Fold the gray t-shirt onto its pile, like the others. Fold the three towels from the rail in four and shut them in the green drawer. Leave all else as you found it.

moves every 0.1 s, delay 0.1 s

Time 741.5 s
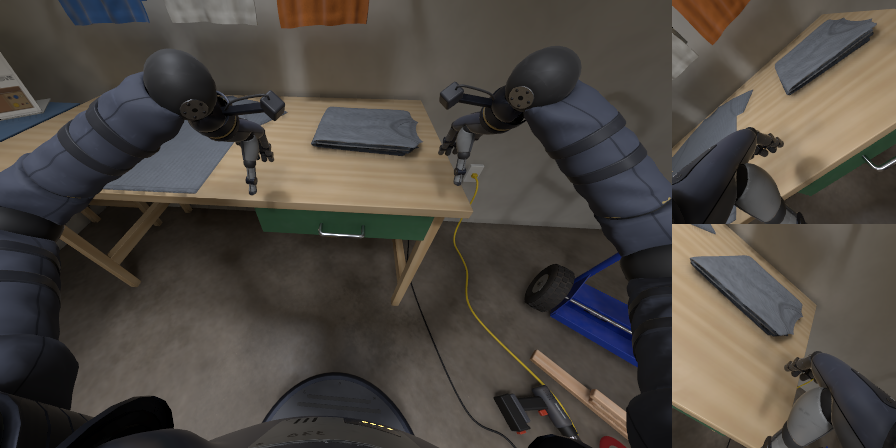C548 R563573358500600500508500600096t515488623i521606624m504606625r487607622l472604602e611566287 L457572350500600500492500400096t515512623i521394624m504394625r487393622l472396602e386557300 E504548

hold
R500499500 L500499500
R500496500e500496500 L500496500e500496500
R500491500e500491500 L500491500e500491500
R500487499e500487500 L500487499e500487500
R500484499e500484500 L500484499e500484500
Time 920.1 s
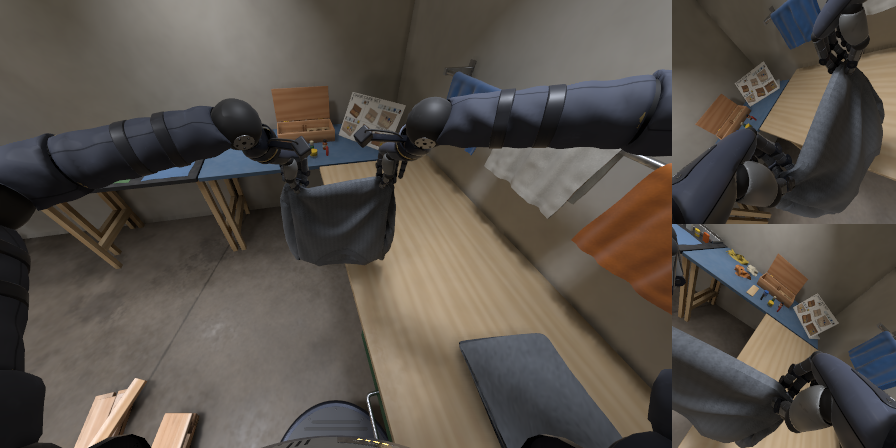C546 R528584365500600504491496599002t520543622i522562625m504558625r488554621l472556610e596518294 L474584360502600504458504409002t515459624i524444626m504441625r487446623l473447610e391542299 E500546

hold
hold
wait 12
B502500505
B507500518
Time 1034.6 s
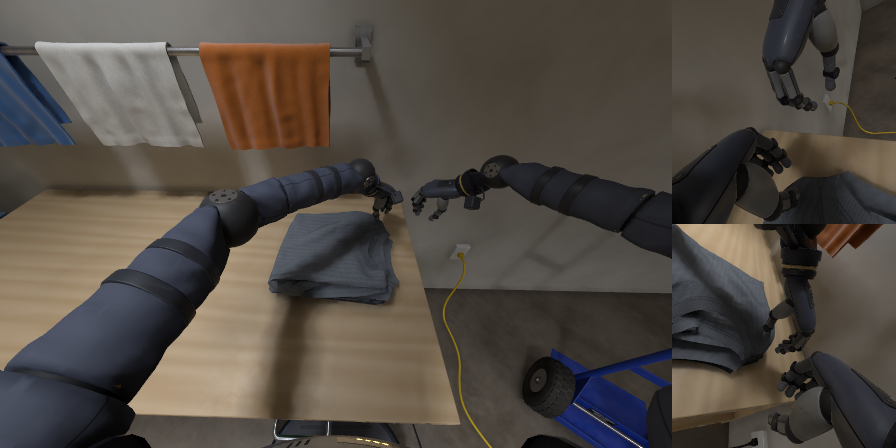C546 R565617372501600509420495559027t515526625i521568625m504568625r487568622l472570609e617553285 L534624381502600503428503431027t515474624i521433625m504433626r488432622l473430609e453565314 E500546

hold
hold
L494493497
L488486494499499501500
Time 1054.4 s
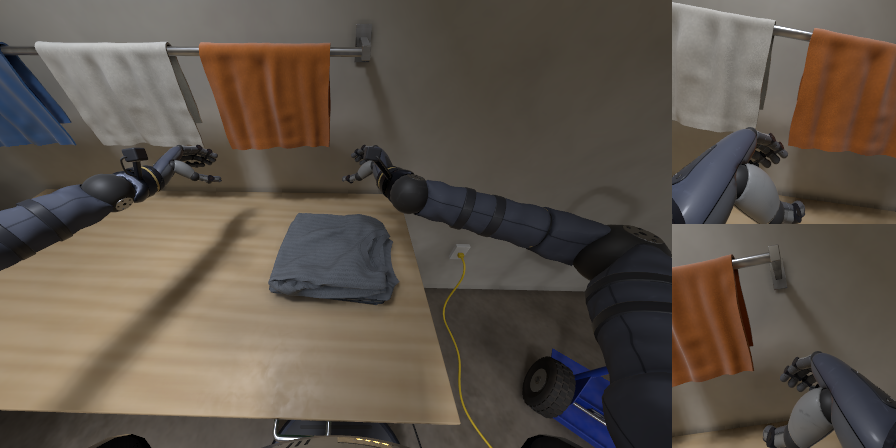C546 R507581380435554553540465585060t515509625i521584626m504585625r488585622l472587609e600570299 L416581381568554550535536413059t515490624i521416626m504416625r488415622l472413609e363559262 E500546

R480495515501504508500 L496495518501496492500
R481495514501504508500 L496495516500496492500
R483496512501503508500 L496496514500497492500
R488497509501502505500 L497496510500498495500
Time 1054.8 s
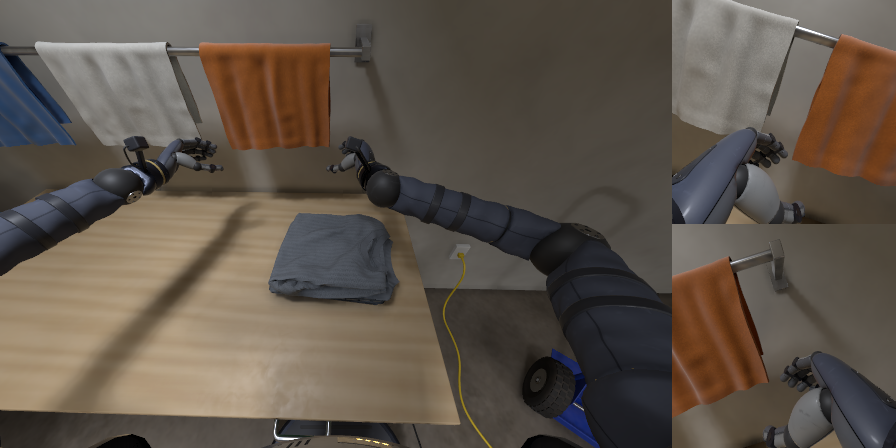C546 R498578387432545558549469582060t515509625i521584626m504585625r488585622l472587609e590574304 L414579389571545554544531416059t515490624i521416626m504416625r488415622l472413609e365562267 E500546

R494498504 L499498505500499498500
L500498501
hold
hold
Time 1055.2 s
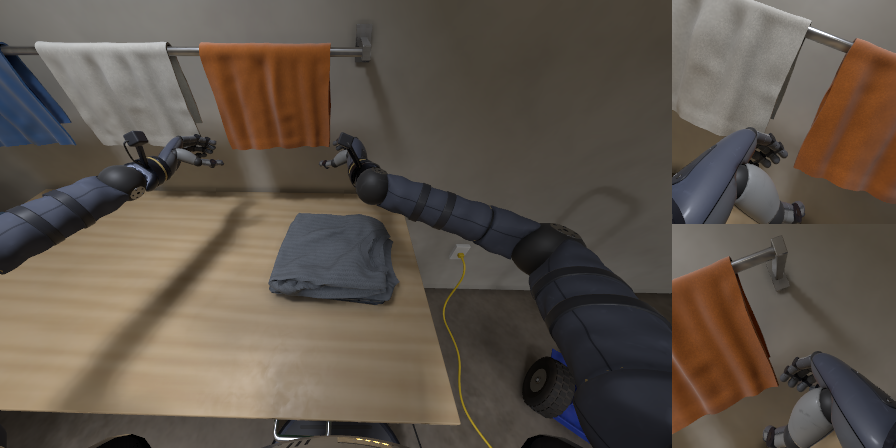C546 R494577390431541559552471581060t515509625i521584626m504585625r488585622l472587609e585576305 L413577392573541555547529417059t515490624i521416626m504416625r488415622l472413609e367563269 E500546

hold
R501501506500500501500 L500500505
R502501512 L501500511
R502501516 L502500514
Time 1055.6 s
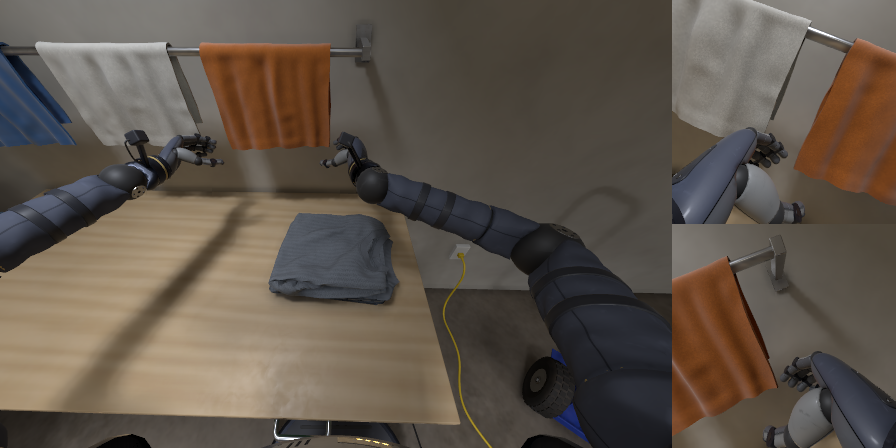C546 R495577392430541559552471581060t515509625i521584626m504585625r488585622l472587609e585576306 L413577394572541555547529417059t515490624i521416626m504416625r488415622l472413609e367562270 E500546

R503500518e495494504 L501500515
R502500517 L502499516500499500500
R501500517 L502499516
R501500517 L503500516
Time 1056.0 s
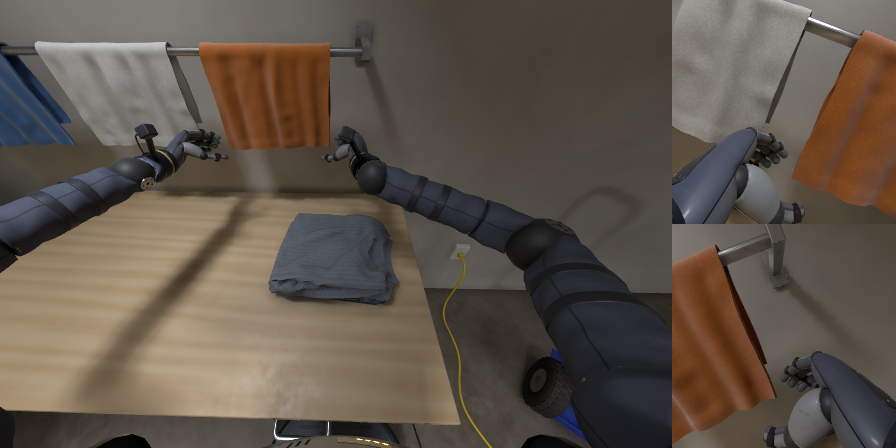C546 R495578399430541559552472581060t515509625i521584626m504585625r488585622l472587609e583575307 L414577400572541555548529417059t515490624i521416626m504416625r488415622l472413609e370559276 E500546

R500500517 L504499516
R497500515 L506500514
R494500513 L508500512
R490500510 L511499511
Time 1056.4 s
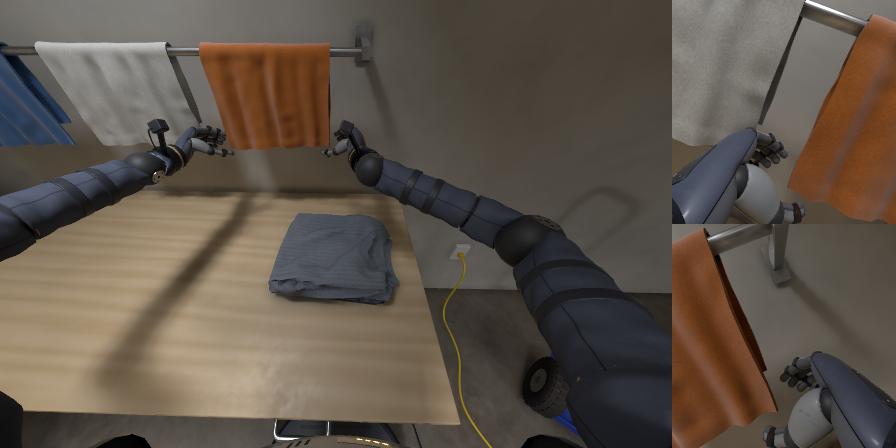C546 R494578406430540559552471581060t515509625i521584626m504585625r488585622l472587609e579574309 L416577407572541556548529417059t515490624i521416626m504416625r488415622l472413609e374556283 E500546

R487499509e484495506 L513500510
R485499508 L514500508
R487500506 L512500506
R493500503 L507499503
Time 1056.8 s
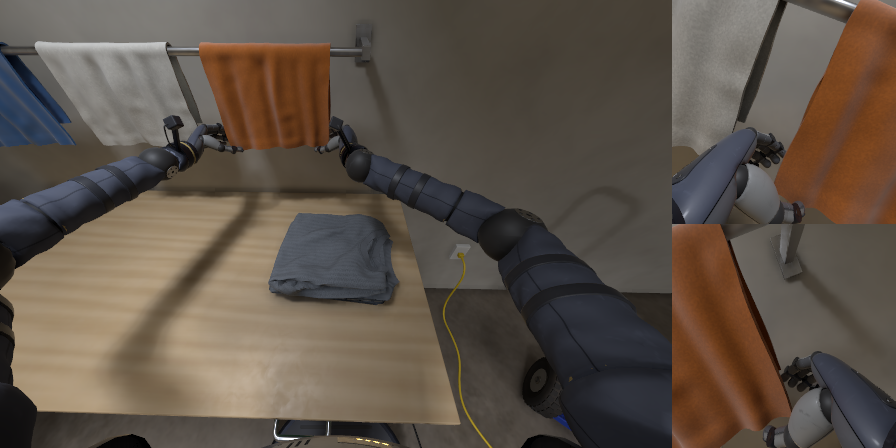C546 R489578410430541559552472581060t515509625i521584626m504585625r488585622l472587609e572573311 L422577411572541556548529417059t515490624i521416626m504416625r488415622l472413609e378560287 E500546

hold
hold
hold
R500500500
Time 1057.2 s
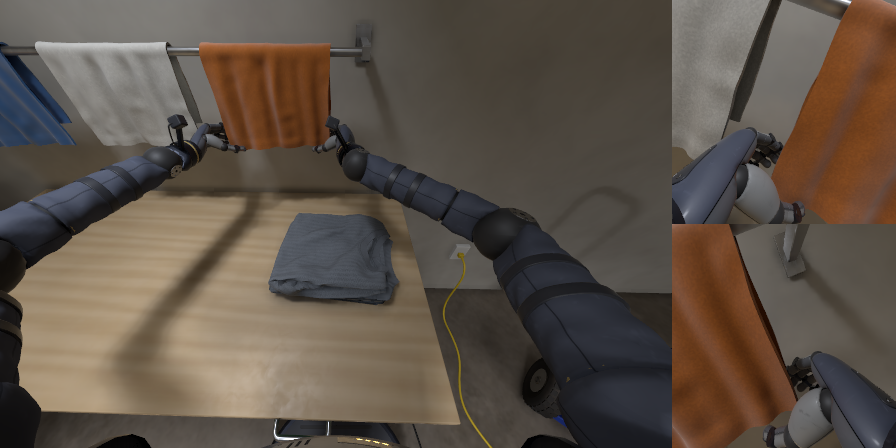C546 R488578411430540559552471581060t515509625i521584626m504585625r488585622l472587609e570573312 L423577411572541556548529417059t515490624i521416626m504416625r488415622l472413609e378562288 E500546

hold
hold
hold
hold
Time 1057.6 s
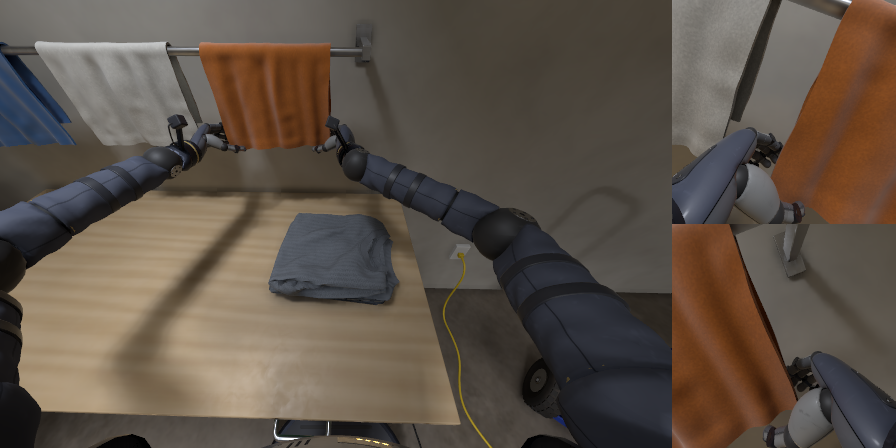C546 R488578411430540559552471581060t515509625i521584626m504585625r488585622l472587609e570573311 L423577411572541556548529417059t515490624i521416626m504416625r488415622l472413609e379562288 E500546

hold
hold
hold
hold
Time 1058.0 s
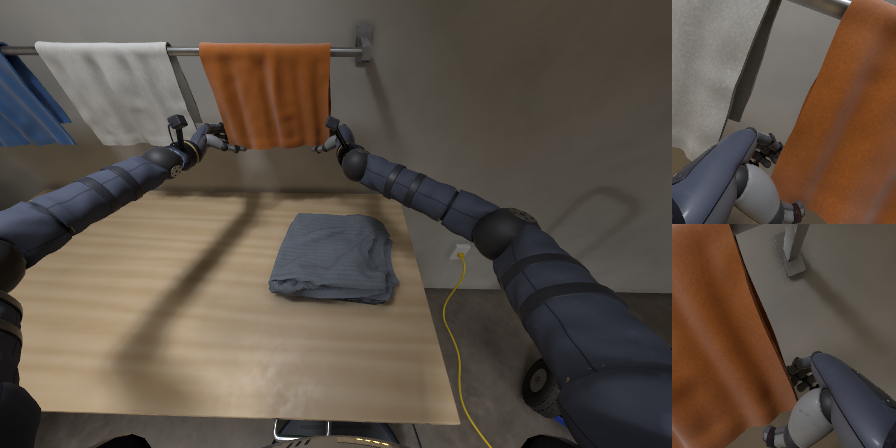C546 R488578411430540559552471581060t515509625i521584626m504585625r488585622l472587609e570573311 L423577411572541556548529417059t515490624i521416626m504416625r488415622l472413609e379562288 E500546

hold
hold
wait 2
Rm500499500l500499500 Lt500499500m500501500
Rt500505500i500496500m500495500r500495500l500495500 Lt500495500i500504500m500505500r500505500l500504500
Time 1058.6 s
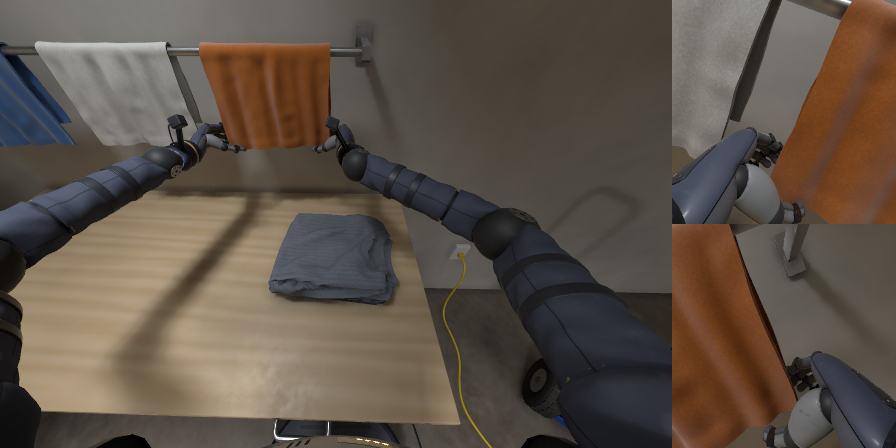C546 R488578411430540559552471581060t515509625i521584626m504585625r488585622l472587609e570573311 L423577411572541556548529417059t515490624i521416626m504416625r488415622l472413609e379562288 E500546

Rl500495500
Ri500496500m500495500r500495500l500495500 Lt500495500i500504500m500505500r500505500l500504500
Rt500504500i500495500m500495500r500495500l500495500 Lt500496500i500505500m500505500r500505500l500504500
Rt500504500i500495500m500495500r500495500l500495500 Lt500496500i500505500m500505500r500505500l500504500
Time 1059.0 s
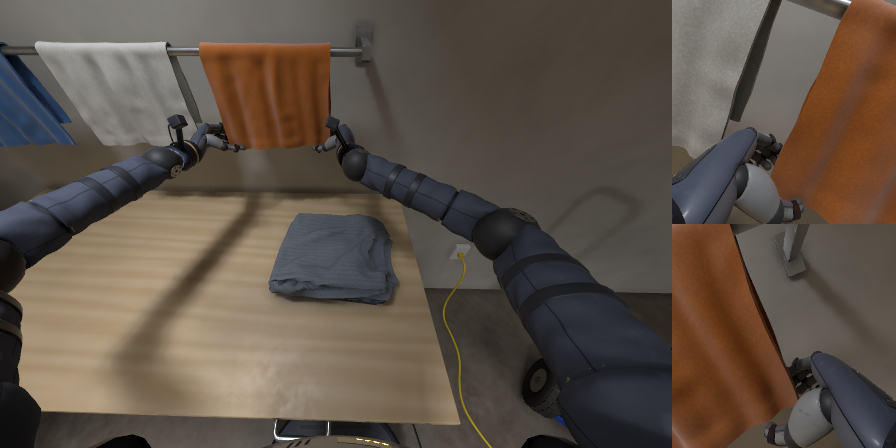C546 R488578411430540559552471581052t515514625i521581626m504580625r488580622l472581609e570573311 L423577411572541556548529417051t515486624i521419626m504421625r488419622l472417609e379562288 E500546

Rt500504500i500495500m500495500r500495500l500495500 Lt500496500i500505500m500505500r500505500l500504500
Rt500504500i500494500m500495500r500495500l500495500 Lt500496500i500506500m500505500r500505500l500504500
Rt500504500i500494500m500495500r500495500l500495500 Lt500496500i500506500m500505500r500505500l500504500
Rt500504500i500494500m500495500r500494500l500495500 Lt500496500i500506500m500505500r500505500l500504500
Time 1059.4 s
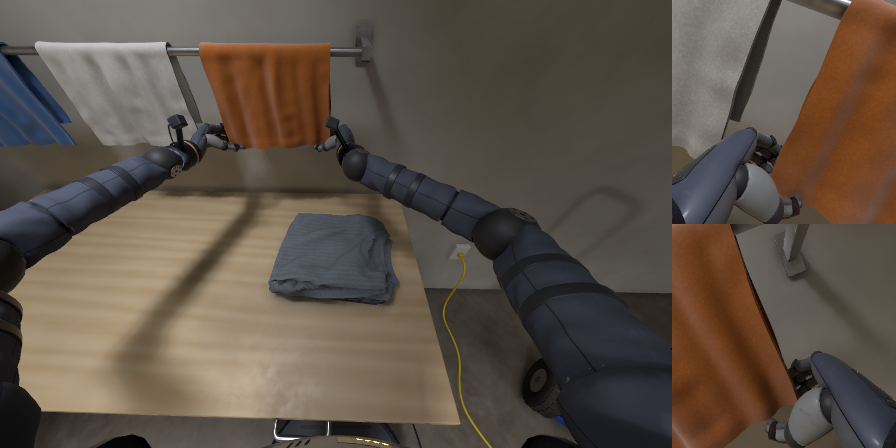C546 R488578411430540559552471581041t515518625i521575626m504574625r488575622l472575609e570573311 L423577411572541556548529417040t515481624i521425626m504427625r488425622l472422609e379562288 E500546

Rt500505500i500494500m500495500r500494500l500495500 Lt499496500i500506500m500505500r500506500l500504500
Rt500505500i500494500m500495500r500494500l500495500 Lt499496500i500506500m500505500r500506500l500504500
Rt500505500i500494500m500495500r500494500l500495500 Lt500496500i500506500m500505500r500506500l500505500
Rt500505500i500494500m500495500r500494500l500495500 Lt500496500i500506500m500505500r500506500l500505500
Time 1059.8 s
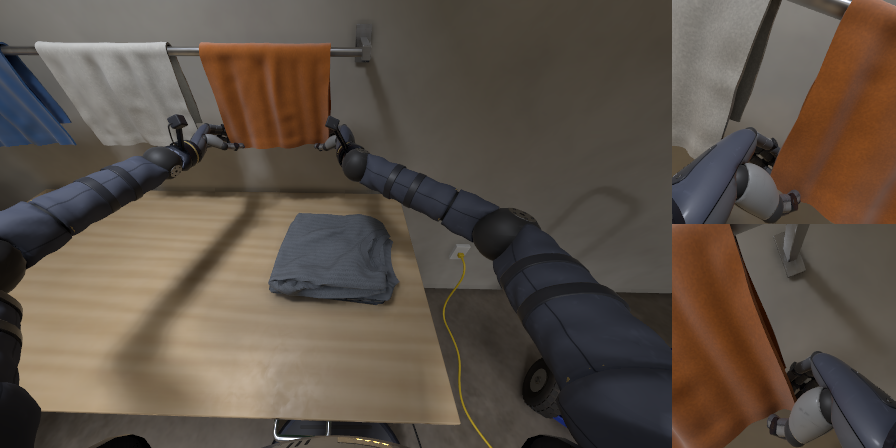C546 R488578411430540559552471581029t515523625i521567626m504567626r488567622l472569609e570573311 L423577411572541556548529417029t515477624i521433626m504433625r488432622l472427609e379562288 E500546

Rt500505500i500493500m500495500r500494500l501495500 Lt500496500i500506500m500505500r500506500l500505500
Rt500505500i500493500m500495500r500494500l501495500 Lt500496500i500506500m500505500r500506500l500505500
Rt500505500i500493500m500494500r500494500l500495500 Lt500495500i500506500m500505500r500506500l500506500
Rt500505500i500493500m500494500r500494500l500495500 Lt500495500i500507500m500506500r500506500l500506500
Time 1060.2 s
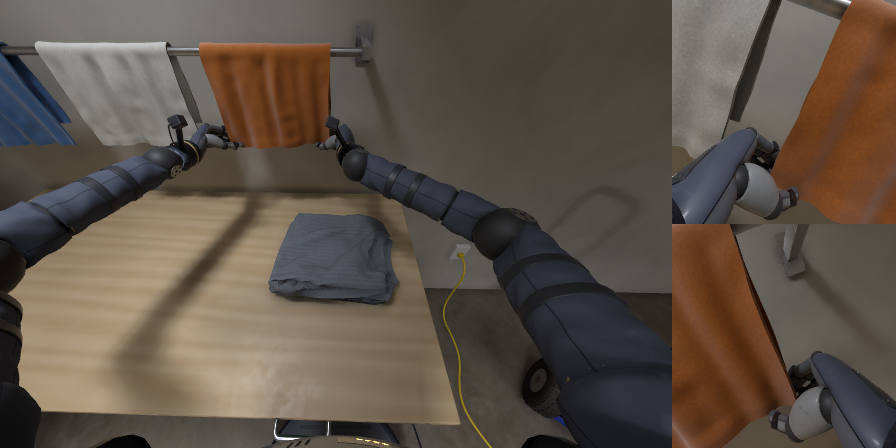C546 R488578411430540559552471581017t515529625i521559626m504561626r488560622l473563609e570573311 L423577411572541556548529417018t515472624i521440626m504439626r488440622l472433610e379562288 E500546

Rt499506500i500493500m500494500r500494500l500495500 Lt500495500i500507500m500506500r500506500l501506500
Rt499506500i500493499m500494500r500494500l500495500 Lt500495500i500507499m500506500r500506500l501506500
Rt500506499i500493498m500494499r500494499l500495500 Lt500495500i500508498m500506500r500506500l500506500
Rt500506499m500494499r500494499l500495500 Lt500495500m500506500r500506499l500506500
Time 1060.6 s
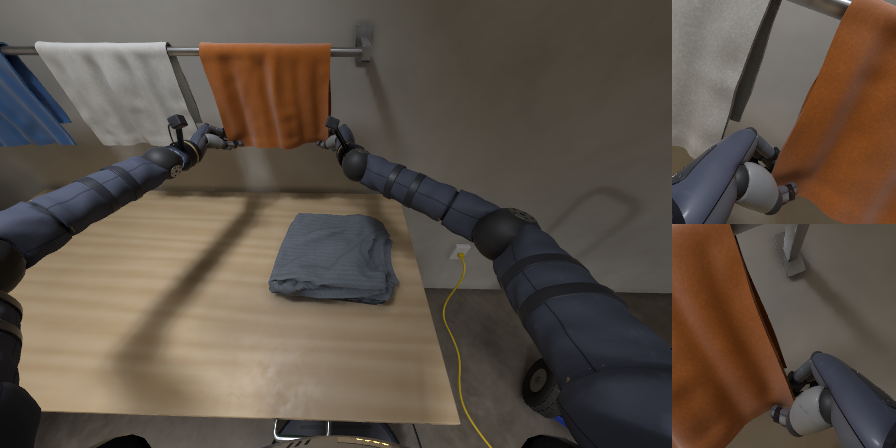C546 R488578411430540559552471581003t515535625i521552626m504554626r488553622l472557609e570573311 L423577411572541556548529417005t515467624i521448626m504446626r488447622l473441610e379562288 E500546

Rt500507500m500495500l500495500 Lt500494500m500506500l500506500
Rt500508497i499495498m500499499l500495500 Lt500492499l500506500
Rt502521492i498488495m500496497 Lt501488497i499507498m501504498r500501500l500505499
Rt504533484i497481491m501491495 Lt502476491i498514494m501507496
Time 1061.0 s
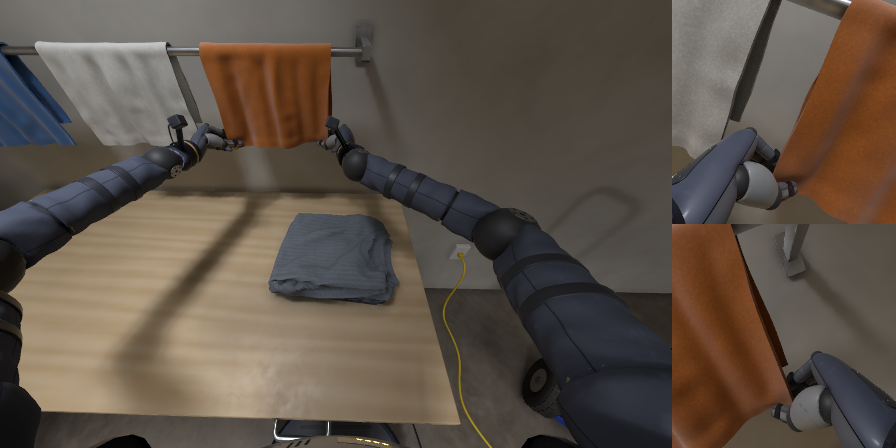C546 R488578411430540559552471581000t515536626i522551626m504550626r488547621l472551609e570573311 L423577411572541556548529417000t515465626i521450626m503451627r488453621l472448610e379562288 E500546

Rt505535483i497479490m501490495 Lt504465484i498520491m501510494
Lt504464483i499522490m501511494
hold
Li499521490
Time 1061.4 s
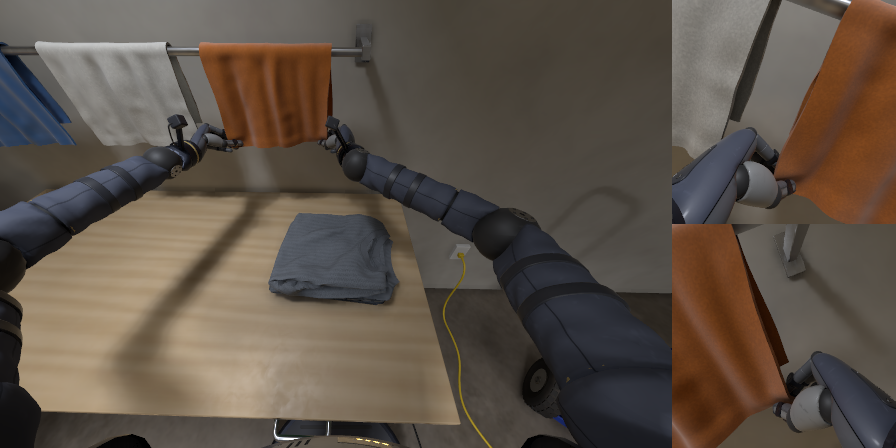C546 R488578411430540559552471581000t515539624i522550626m506549625r488547621l472549609e570573311 L423577411572541556548529417000t514463625i520450626m502453626r488453621l472451609e379562288 E500546

hold
hold
hold
hold
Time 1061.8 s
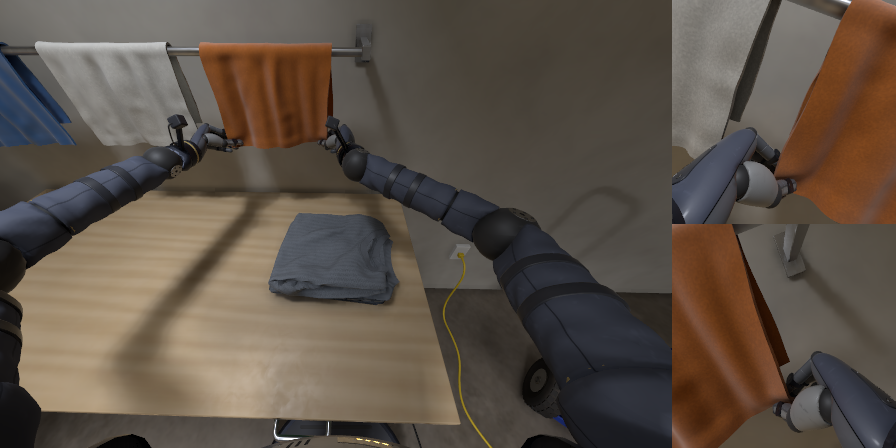C546 R488578411430540559552471581000t515539624i522550626m506549625r488547621l472549609e570573311 L423577411572541556548529417000t516463625i521450626m503453626r488453621l472451609e379562288 E500546

L501500500
hold
hold
hold
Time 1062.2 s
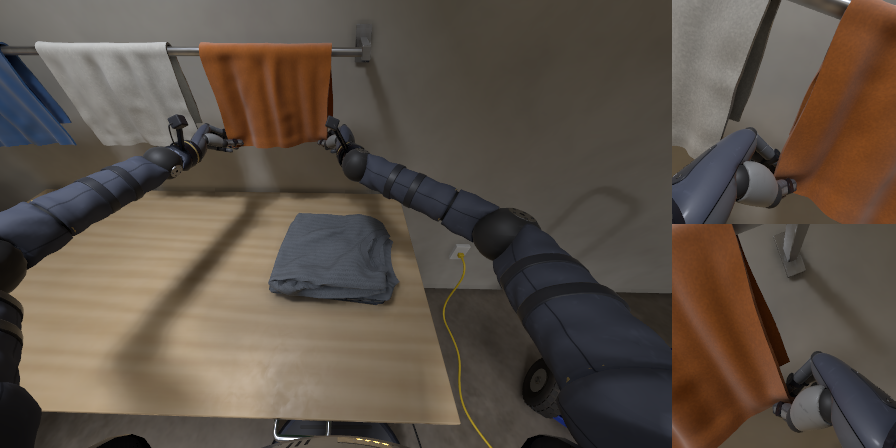C546 R488578411430540559552471581000t515539624i522550626m506549625r488547621l472549609e570573311 L424577411572541556548529417000t516463625i521450626m503453626r488453621l472451609e379562288 E500546

hold
R500497492 L500497493
R500493484499500500500 L500494485
R500491480 L499491481499500500500
R500490479e511494499 L499490480
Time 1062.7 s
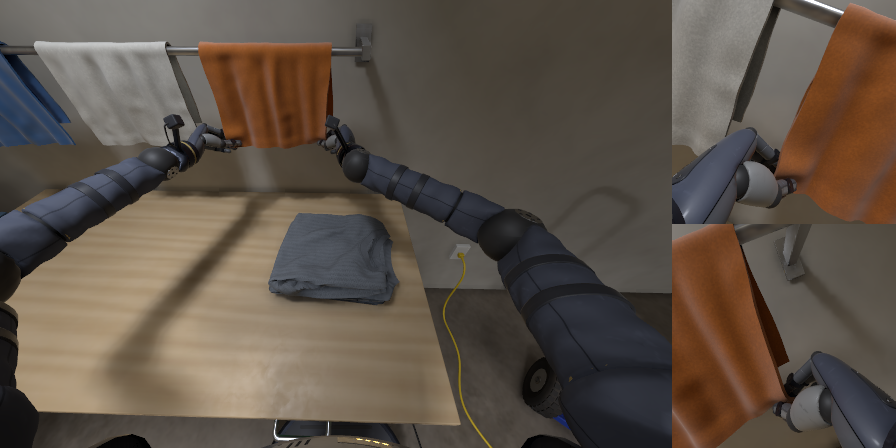C546 R488576406430541559552472581000t515539624i522550626m506549625r488547621l472549609e572573311 L423576407572541556548528417000t516463625i521450626m503453626r488453621l472451609e377564285 E500546

R500490479499500500500e510494499 L499491480
R500489479e511495498 L499491480499501500500
R500489478499500500500 L500489479
R500487477499500499500 L500487478499500500500
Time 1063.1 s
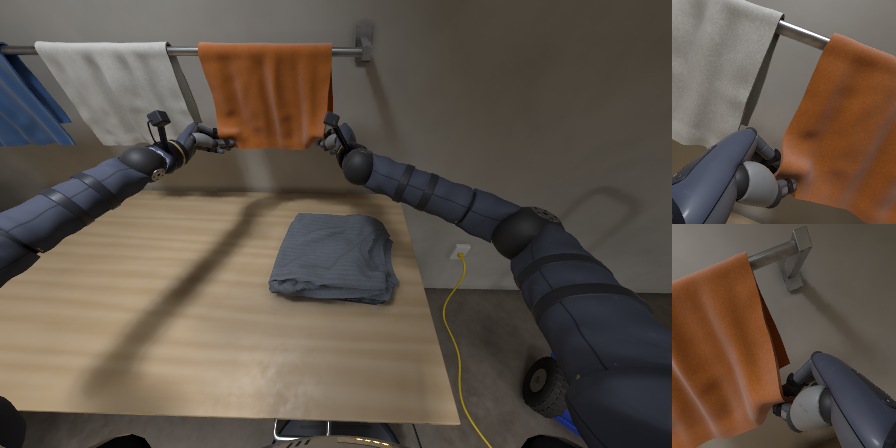C546 R488571397431542559552473581000t515539624i522550625m506549625r488547621l472549609e577571310 L423571398572542555547527416000t516463625i521450626m503453626r488453621l472451609e372564278 E500546

R500485477499500500500 L500486478
R500485477499500500500 L499485478499501500500
R499485477498500500500e506489500 L499485477498501500500
R500482477497500500500 L499483477498500500500
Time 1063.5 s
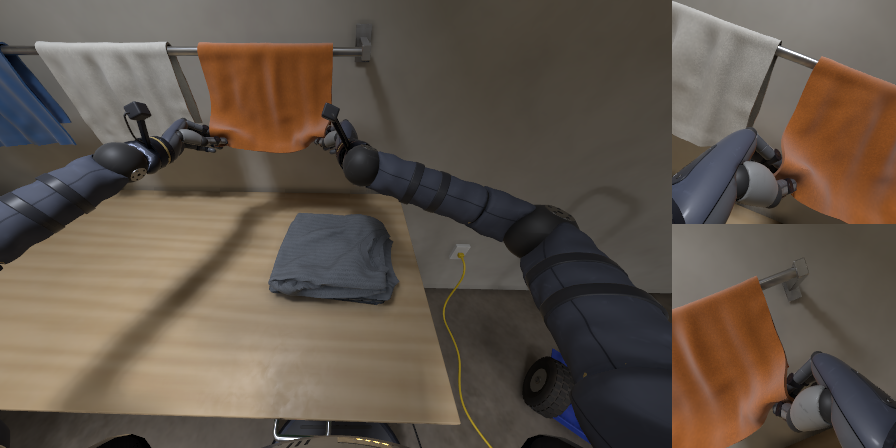C546 R487565387431543558552474581000t515539624i522550625m506549625r488547621l472549609e580569309 L422565389572543554547526416000t516463625i521450626m503453626r488453621l472451609e367562271 E500546

R500481476497500500500 L500481477497500500500
R500480476497499500500 L500479476497501500500
R500477477497499500500 L500477476497501500500
R500476477497500500500 L500476476497500500500
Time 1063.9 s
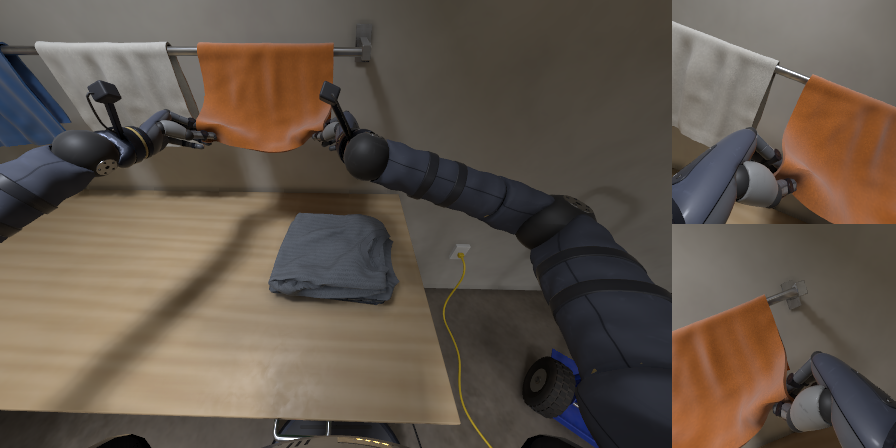C546 R487557377430545556552478582000t515539624i522550625m506549625r488547621l472549609e582564309 L422557378572545552547523415000t516463625i521450626m503453626r488453621l472451609e363558263 E500546

R499475476497500500500e499481502 L500475476497500500500
R499474476497500500500e499479502 L499474476497500500500e495489487
R500472476497500500500e499479502 L499473477497501500500
R500472477497500500500 L500472477497501500500
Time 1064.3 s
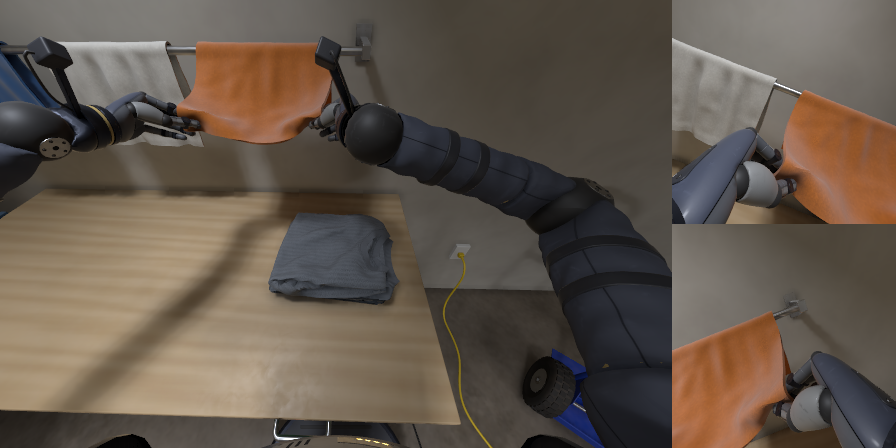C546 R487546366431547554552482583000t514539624i522550625m506549625r488547621l472549609e583557310 L422546368572547551548519414000t515463625i521450626m503453626r488453621l472451609e361554257 E500546

R500471477496500500500 L500471476496500500500
R499470478496500500500 L500470477496500500500
R499470478497500499500 L500470478497501500500
R500471478497500499500e494477500 L499470478497500500500
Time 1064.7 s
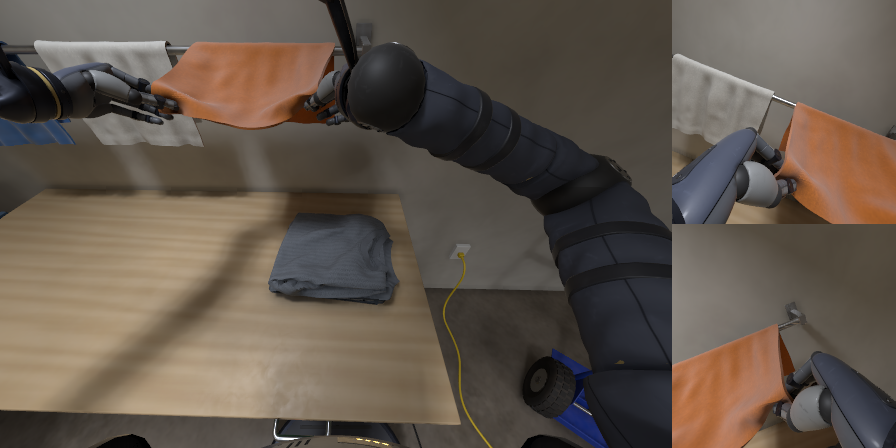C546 R487533356431550552553486584000t514540624i522550625m506549625r488547621l472549609e580548311 L422533358572550548547514413000t515463625i521450626m503453626r488453621l472451609e360551253 E500546

R500471479496499500500e494477499 L499470479497500500500
R500470479496500501500e493475498 L500470479496500500500
R500470480497500500500 L500470480496501500500
R500470480497500500500 L500470480497501500500
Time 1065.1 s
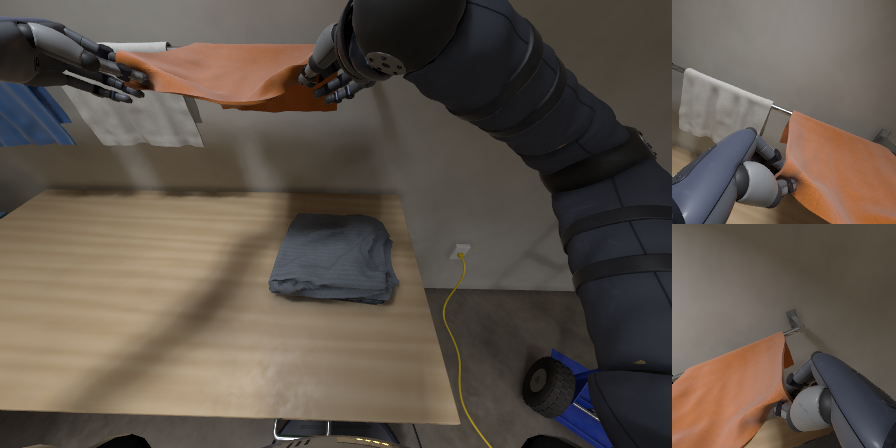C546 R487520347430552549553491585000t514540624i522550625m506549625r488547621l472549609e577538310 L421520348572552545548510413000t515463625i521450626m503453626r488453621l472451609e360548253 E500546

R500470481496500500500 L500471481497500501500
R500470482496500500500e495470492 L500471481496500501500
R500471482497500500500e502463486 L501471482496500500500
R501471482497500500500e504462483 L501471483497500500500
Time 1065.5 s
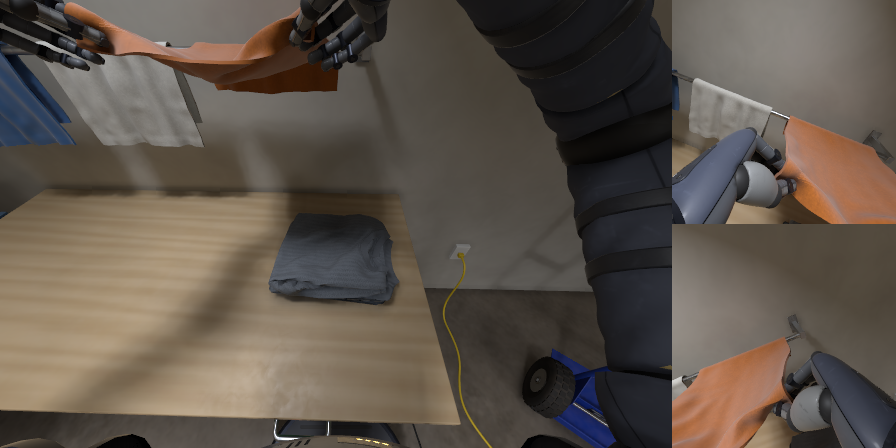C546 R487508338431555546552495585000t514540624i522550625m506549625r488547621l472549609e574527308 L421508340572555542547505412000t515463625i521450626m503453626r488453621l472451609e362544256 E500546

R501471483497500500500e501466483 L500471483497500500500
R500472484497500500500e501469482 L500472483497500500500
R499473485497500500500e500471482 L500472485497500500500
R500472485497500500500e500472480 L500472486497500500500
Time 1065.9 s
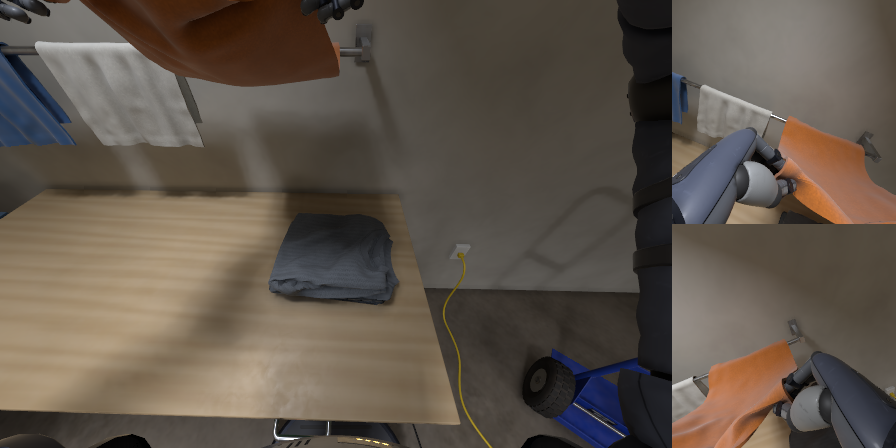C546 R487495331431557544553499585000t514540624i522550625m506549625r488547621l472549609e574511301 L421495332572557540548501412000t515463625i521450626m503453626r488453621l472451609e364538262 E500546

R500473486497499500500e498476483 L501473486497501500500
R501474486497500501500e495481486 L501474486497501500500
R501475487497500500500e495481485 L501475487497500500500
R500476488497500500500e496480482 L500477488497500500500
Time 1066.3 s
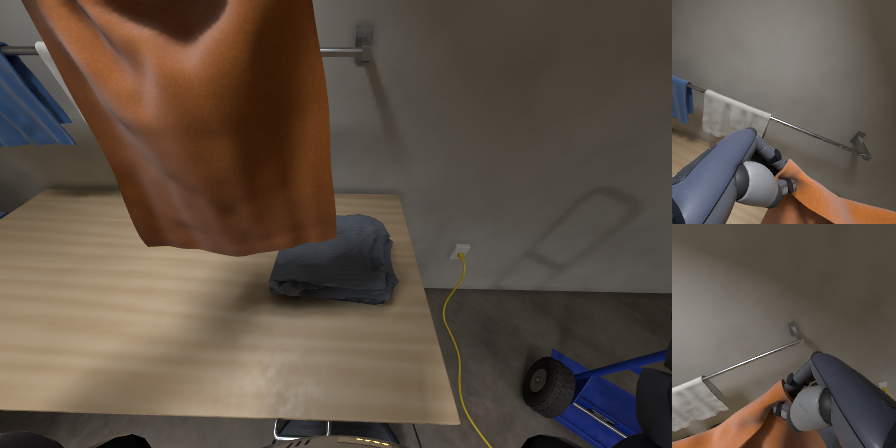C546 R487484325430559541552503585000t514540624i522550625m506549625r488547621l472549609e573501293 L421484326572558536547497412000t515463625i521450626m503453626r488453621l472451609e368529266 E500546

R500476489e495482484 L500477489498500501500
R500477490498500500500e493486487 L501478490498500501500
R500479490497500500500e494485486 L501479491498500500500e510480500
R500480491e496485483 L501480492498500500500e509480496
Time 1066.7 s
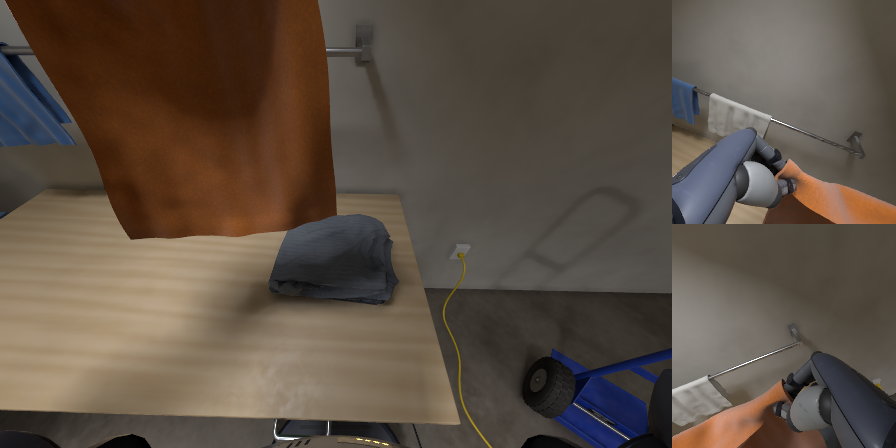C546 R487474320430561538552506585000t514540624i522550625m506549625r488547621l472549609e571493287 L421474322572560534547494412000t515463625i521450626m503453626r488453621l472451609e373521269 E500546

R500480492498500501500e495487485 L500480491498500500500e508480493
R500482492 L500482492e507482492
R501490495499500500500 L500489495e504489494
R500497499
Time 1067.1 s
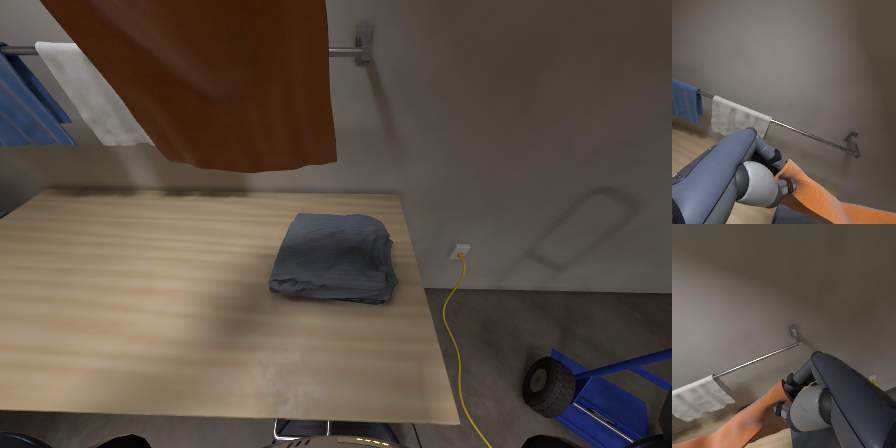C546 R486466317430561537552509585000t514540624i522550625m506549625r488547621l472549609e568487281 L421466318572561533547492412000t515463625i521450626m503453626r488453621l472451609e377512266 E500546

hold
R500500501
hold
L501499499499500500500
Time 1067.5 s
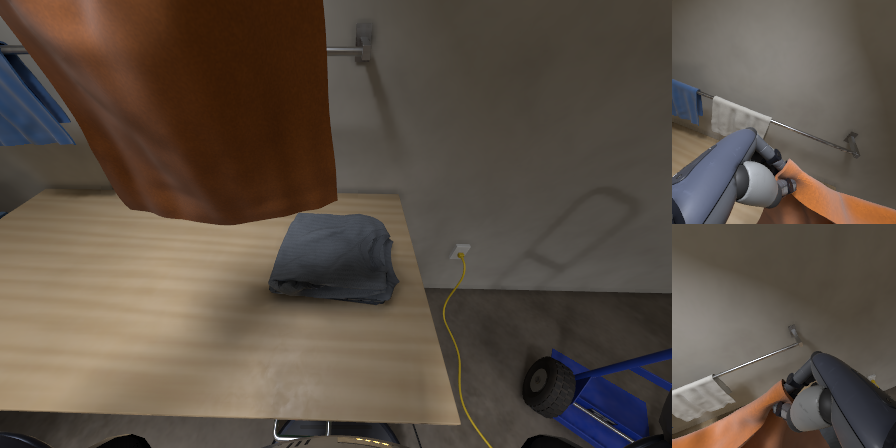C546 R486466317430561537552509585000t514540624i522550625m506549625r488547621l472549609e567487280 L421466318572561533547492412000t515463625i521450626m503453626r488453621l472451609e377511265 E500546

R501499499
R501499499
hold
hold
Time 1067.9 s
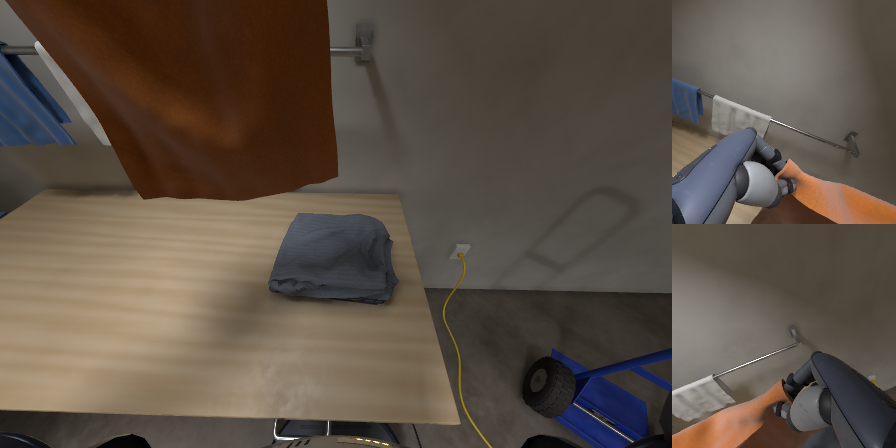C546 R487465316430561537552509585000t514540624i522550625m506549625r488547621l472549609e567487280 L421466318572561532547491412000t515463625i521450626m503453626r488453621l472451609e377511266 E500546

hold
hold
hold
L500500500
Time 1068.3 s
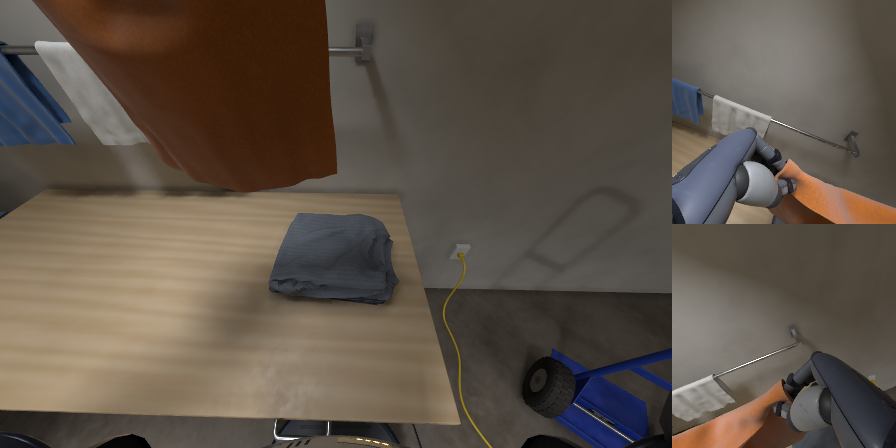C546 R487465316430561537552509585000t514540624i522550625m506549625r488547621l472549609e568487280 L421466318572561532547491412000t515463625i521450626m503453626r488453621l472451609e377511266 E500546

hold
hold
hold
hold
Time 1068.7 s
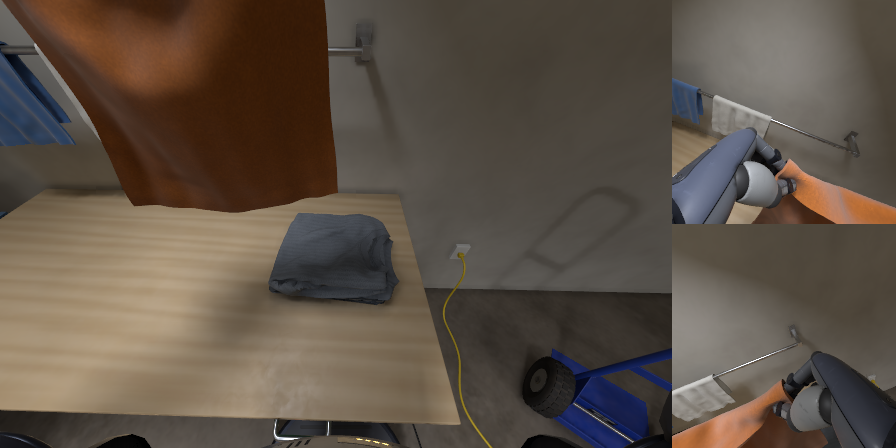C546 R487465316430561537552509585000t514540624i522550625m506549625r488547621l472549609e568487280 L421466318572561532547491412000t515463625i521450626m503453626r488453621l472451609e377511266 E500546

hold
hold
hold
hold
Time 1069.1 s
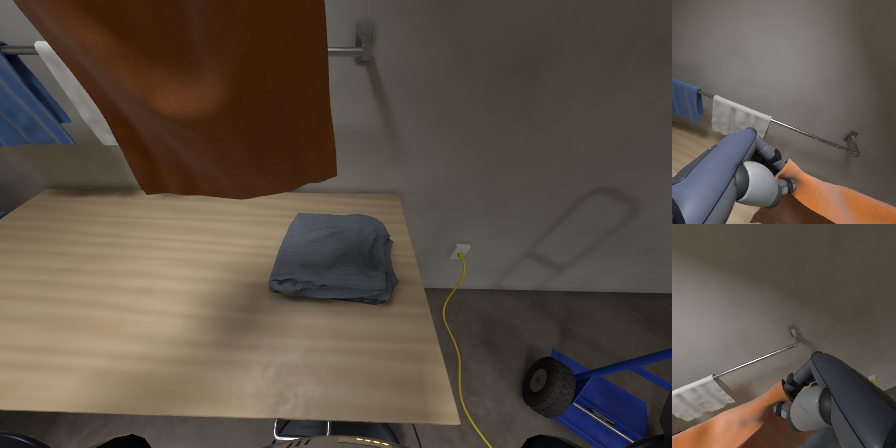C546 R487465316430561537552509585000t514540624i522550625m506549625r488547621l472549609e567487280 L421466318572561532547491412000t515463625i521450626m503453626r488453621l472451609e377511266 E500546

hold
hold
hold
hold
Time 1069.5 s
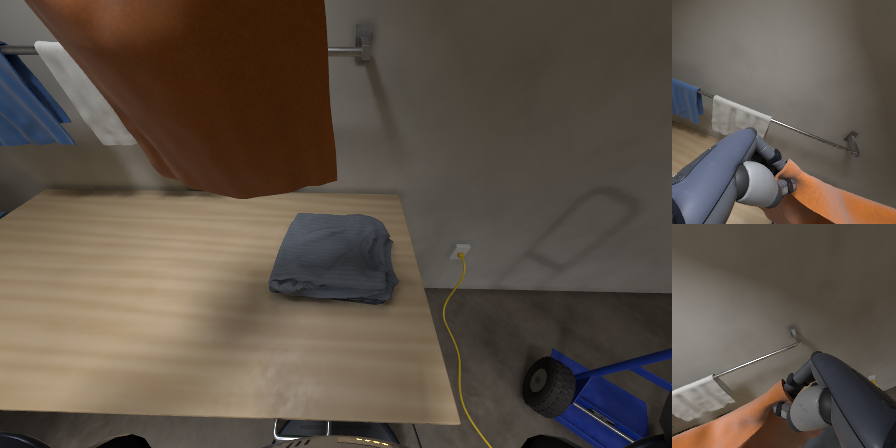C546 R487465316430561537552509585000t514540624i522550625m506549625r488547621l472549609e567487280 L421466318572561532547491412000t515463625i521450626m503453626r488453621l472451609e377511266 E500546

hold
hold
hold
hold
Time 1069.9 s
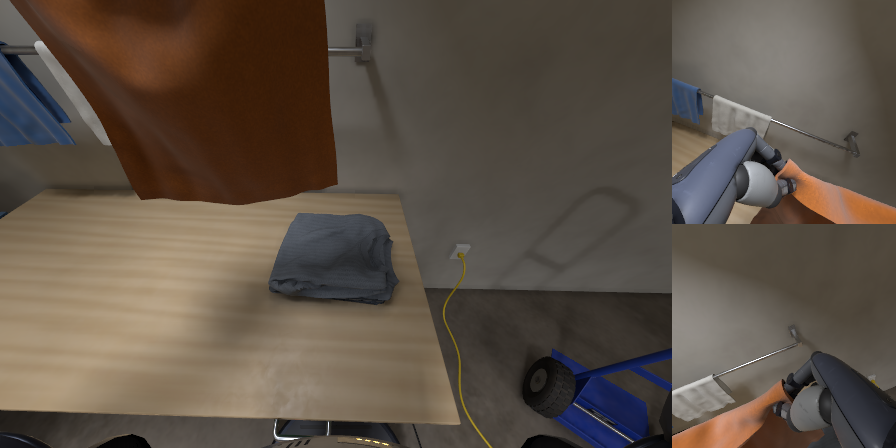C546 R487465316430561537552509585000t514540624i522550625m506549625r488547621l472549609e567487280 L421466318572561532547491412000t515463625i521450626m503453626r488453621l472451609e377511266 E500546

hold
hold
hold
hold
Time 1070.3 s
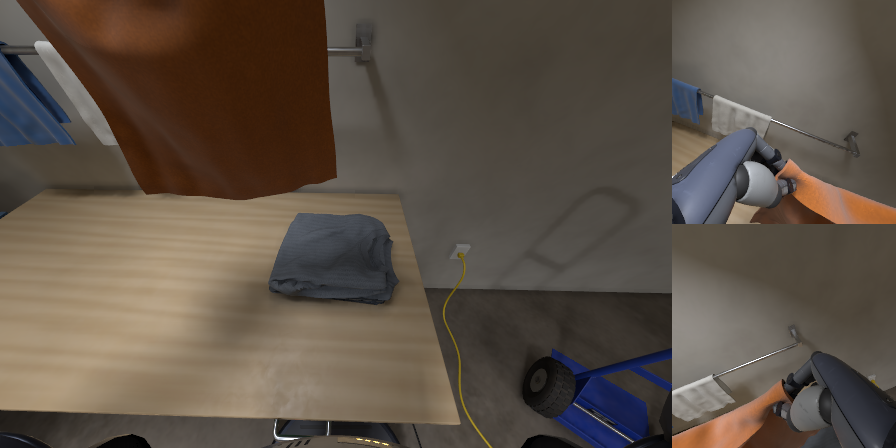C546 R487465316430561537552509585000t514540624i522550625m506549625r488547621l472549609e567487280 L421466318572561532547491412000t515463625i521450626m503453626r488453621l472451609e377511266 E500546

hold
hold
hold
hold
